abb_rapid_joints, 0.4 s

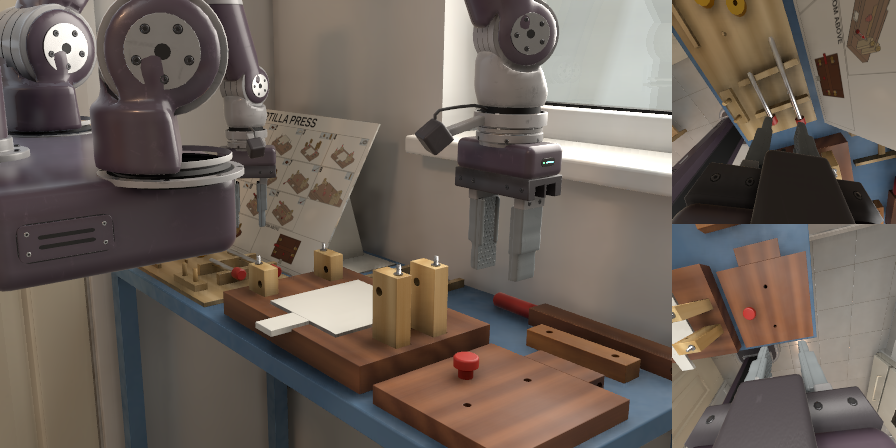R joints 25 20 20 116 0 24 -26, 352 -326 189, -1 0 -100, 1 -100 -1, 40. L joints 15 27 37 97 2 20 43, 399 277 113, -1 -1 -100, 86 -51 0, 33. Torso joints 758. Base. Camera -213 -820 409, 57 79 -24, 81 -59 -1
T_ROB_R: MoveAbsJ [25.3,20.1,20.4,116.1,0.3,23.7,-25.8], vmax, fine, tool0;
T_ROB_R: g_MoveTo 39.7;
T_ROB_L: MoveAbsJ [15.0,26.7,37.3,96.6,1.8,20.1,42.7], vmax, fine, tool0;
T_ROB_L: g_MoveTo 33.0;
Set_torso [758.0];
Set_base [0.0,0.0,0.0];

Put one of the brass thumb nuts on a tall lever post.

T_ROB_R: MoveAbsJ [25.2,20.1,20.4,116.1,0.1,23.7,-25.6], vmax, fine, tool0;
T_ROB_L: MoveAbsJ [30.7,36.9,32.7,84.5,-0.7,25.9,45.7], vmax, fine, tool0;
T_ROB_L: g_MoveTo 36.0;
Set_base [0.0,0.1,0.0];
